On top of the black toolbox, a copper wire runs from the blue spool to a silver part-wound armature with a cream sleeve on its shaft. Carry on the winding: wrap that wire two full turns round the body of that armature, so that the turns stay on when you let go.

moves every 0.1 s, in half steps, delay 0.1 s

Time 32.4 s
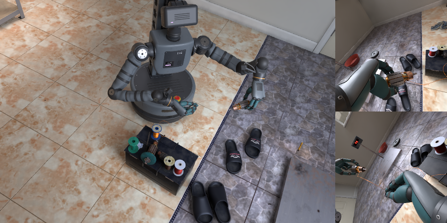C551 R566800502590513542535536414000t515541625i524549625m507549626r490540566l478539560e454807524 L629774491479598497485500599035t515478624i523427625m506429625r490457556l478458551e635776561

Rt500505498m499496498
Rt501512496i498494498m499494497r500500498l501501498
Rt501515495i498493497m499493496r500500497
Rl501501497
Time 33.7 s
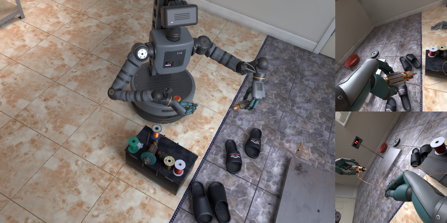C551 R566800502590515542535535413000t516544625i525548625m507548626r490541558l478541552e454807523 L629774491479598497485499599035t515478624i523428625m506429625r490457556l478458551e635776561

R497488493483504515500l500501499e504486480 L506500490507502501500
R495486489477506517500r500501499 L507500488509502500500
R495484489477506517500r500501499 L509500487509502500500
R495484489477506517500 L510500489509502500500e494482483
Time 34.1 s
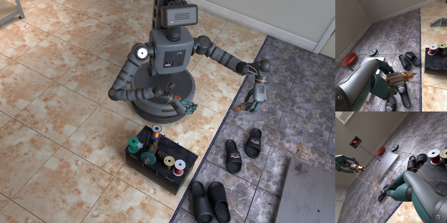C551 R565798500589530535528526408000t516544625i525548625m507548626r490542556l478542551e455805520 L631775488479598504486493599035t515478624i524428625m505430625r490457556l478458551e634773557

R495484489475506518500 L508500489510502502500e496478486
R495484489475504518500 L507500492510500502500e496478486
R496484491477504517500 L507500492509500500500e494478483
R496486491477506517500 L509500491511502499500
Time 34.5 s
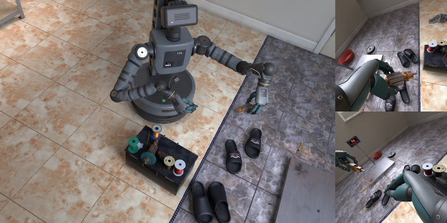C551 R564795497585547525522512403000t516544625i525549625m507548626r490543556l478542551e458802515 L633776486478597511487486598035t515478624i524428625m505430625r490457556l478458551e633769554

R496486491475506518500 L507500492511502499500
R496486491475504518500 L507500492509502500500
R496486491477504517500 L507500492509500500500
R496486491478506515500 L506498495509500500500
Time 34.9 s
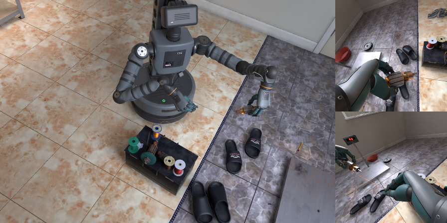C551 R563792494577563510517495402000t517544625i525549625m507548626r490543556l478542551e464798509 L635777484478595520489477597035t516478624i524427625m505430625r490457556l478458551e631764549

R497488493482504513500 L504498498507502501500
R497492495487502510500 L504496500504502500500
L502496499502500499500
hold
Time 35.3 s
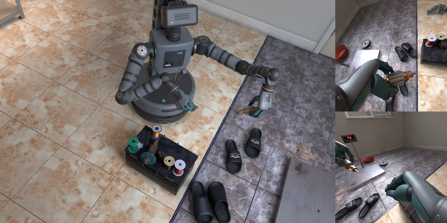C551 R563791492572569502515487402000t517544625i525549625m507548626r490543556l478542551e467796507 L636778484477594524490473596035t516478624i525427625m505430625r490457556l478458551e630762547

L498496501t501468489i497519495
hold
L501496502
L503494501
L504494500
